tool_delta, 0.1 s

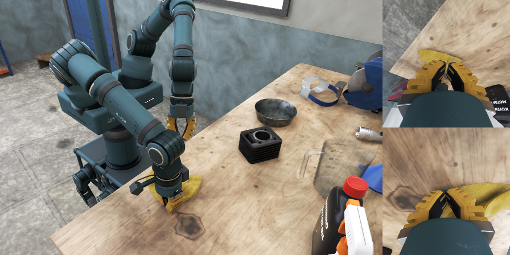R -56 605 494, 0 100 0, -61 0 79, 0. L -28 505 668, -3 94 -33, 100 2 -3, 5. Camera 1517, 0 58 82, 100 -1 0

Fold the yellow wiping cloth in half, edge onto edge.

R501500503500500500500 L477480541502496512495
